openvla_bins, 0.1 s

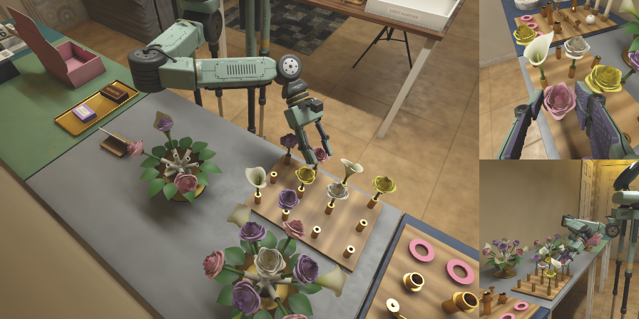R 221 -16 782, 38 92 8, -88 39 -27, 47. Base. Camera 737, -3 -61 -79

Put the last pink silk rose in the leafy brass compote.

128 127 127 128 128 128 92 128 128 128
